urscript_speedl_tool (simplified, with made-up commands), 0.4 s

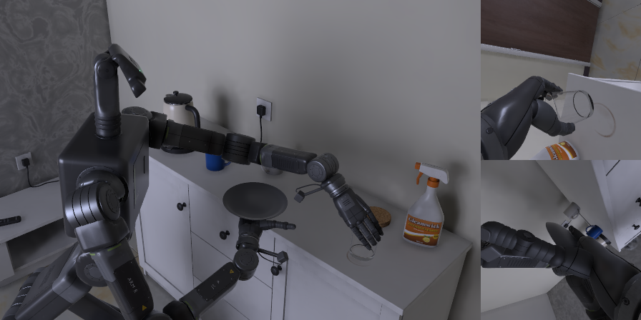R 61 767 1209, 6 -85 51, 17 52 84, 96, tips 122 1 32, 34 147 92, 5 157 98, -23 148 93, -49 123 84. L 350 838 1104, 55 83 10, -19 0 98, 70, tips 17 -7 125, 21 -93 128, 4 -91 126, -12 -91 122, -28 -92 108. Camera 951, 0 48 88, 100 0 0

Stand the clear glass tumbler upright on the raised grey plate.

right: speedl(in_tool([0.030, 0.042, 0.023, -0.02, 0.07, -0.10]), a=5)
right: rq_move(0)
right: set_thumb([0.000, 0.000, 0.000])
right: set_index([0.000, 0.000, 0.000])
right: set_middle([0.000, 0.000, 0.000])
right: set_ring([0.000, 0.000, 0.000])
right: set_little([0.000, 0.000, 0.000])
left: speedl(in_tool([0.026, 0.147, -0.163, -0.01, 0.00, -0.04]), a=5)
left: rq_move(107)
left: set_thumb([-0.003, -0.001, -0.001])
left: set_index([-0.002, -0.003, -0.001])
left: set_middle([0.001, 0.004, -0.003])
left: set_ring([0.000, 0.006, 0.000])
left: set_little([0.000, 0.000, 0.000])
